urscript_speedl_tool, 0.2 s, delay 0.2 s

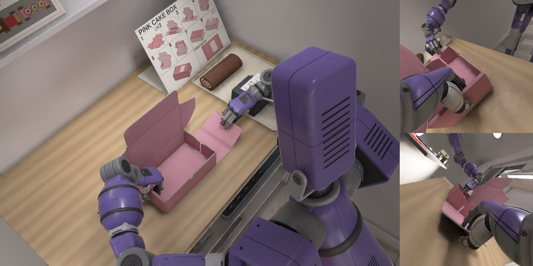R 85 1143 894, -48 87 -13, -66 -45 -60, 22, tips 15 28 124, 24 65 125, 6 65 125, -10 40 66. L -182 1131 592, -9 99 -8, -79 -12 -60, 4, tips 16 -34 125, 24 -54 124, 6 -52 123, -10 -43 56. Base. Camera 1178, -2 80 60, 100 2 0

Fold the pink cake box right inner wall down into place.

speedl(in_tool([-0.001, 0.018, -0.020, -0.08, 0.05, -0.02]), a=5) # right
rq_move(229) # right
set_thumb([0.000, 0.006, 0.000]) # right
set_index([0.000, -0.016, 0.000]) # right
set_middle([0.000, -0.013, 0.000]) # right
set_ring([0.000, 0.000, 0.000]) # right
speedl(in_tool([0.000, 0.000, 0.000, 0.00, 0.00, 0.00]), a=5) # left
rq_move(254) # left
set_thumb([0.000, 0.000, 0.000]) # left
set_index([0.000, 0.000, 0.000]) # left
set_middle([0.000, 0.000, 0.000]) # left
set_ring([0.000, 0.000, 0.000]) # left
set_base([0.000, 0.000, 0.00])
